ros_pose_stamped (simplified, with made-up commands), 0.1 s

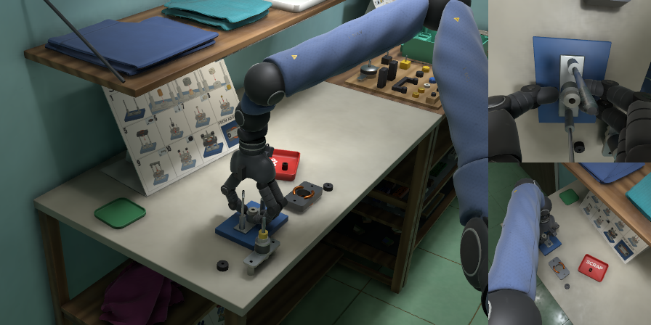R 492 -608 33, -3 4 -100, -79 61 5, 28, tips 0 -26 158, 15 24 160, -15 24 160. Base. Camera 592 629 904, -5 -86 -50, -100 4 3
pose: {position: {x: 0.4920, y: -0.6076, z: 0.0326}, orientation: {x: 0.440, y: -0.898, z: -0.026, w: 0.006}}
gripper: {position: 0.0281}
thumb: {thumb_x: 0.0000, thumb_y: -0.0264, thumb_z: 0.1584}
index: {index_x: 0.0152, index_y: 0.0244, index_z: 0.1601}
middle: {middle_x: -0.0152, middle_y: 0.0242, middle_z: 0.1600}
base: {forward: 0.0000, left: 0.0000, turn_left: 0.000}

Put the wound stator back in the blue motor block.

pose: {position: {x: 0.4923, y: -0.6079, z: 0.0397}, orientation: {x: 0.440, y: -0.898, z: -0.026, w: 0.006}}
gripper: {position: 0.0282}
thumb: {thumb_x: 0.0000, thumb_y: -0.0262, thumb_z: 0.1587}
index: {index_x: 0.0152, index_y: 0.0246, index_z: 0.1600}
middle: {middle_x: -0.0152, middle_y: 0.0244, middle_z: 0.1599}
base: {forward: 0.0000, left: 0.0001, turn_left: 0.000}
